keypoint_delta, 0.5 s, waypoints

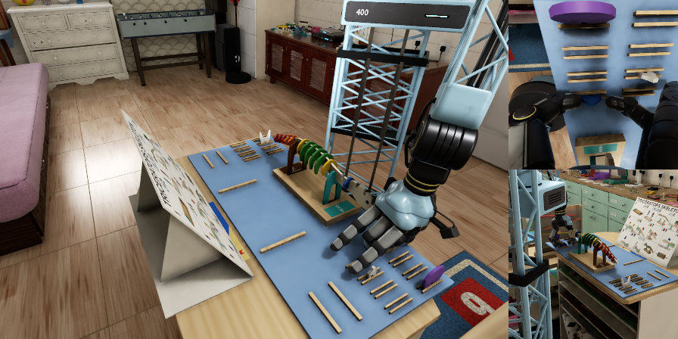R 300 539 485, -11 99 3, -91 -9 -40, 38, tips 0 -31 158, 30 120 161, 0 30 160, -30 125 157. Base. Camera 1348, 0 56 83, 100 1 0

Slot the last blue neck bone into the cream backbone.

R500500500487498494512500505t500506500i500505496m500491500r500500500
